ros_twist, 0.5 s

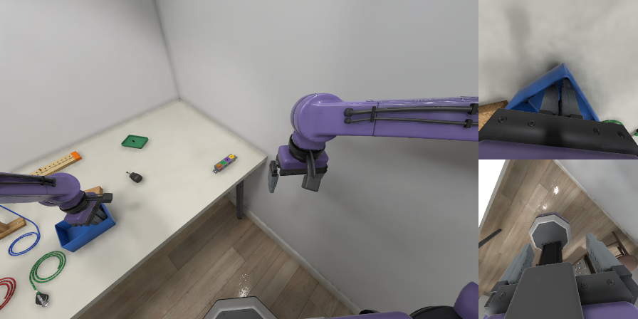R 392 -162 1037, 0 0 -100, 0 -100 0, 94. L 446 453 798, 0 -4 -100, -100 6 0, 9. Base. Camera 129 -6 1442, 66 -5 -75, -8 -100 0

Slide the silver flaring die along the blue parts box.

right_twist: {linear: {x: 0.000, y: 0.000, z: 0.000}, angular: {x: 0.00, y: 0.00, z: 0.00}}
right_gripper: {position: 0.094}
left_twist: {linear: {x: 0.000, y: -0.001, z: -0.001}, angular: {x: 0.00, y: 0.00, z: 0.00}}
left_gripper: {position: 0.000}
cmd_vel: {linear: {x: 0.000, y: 0.000}, angular: {z: 0.000}}
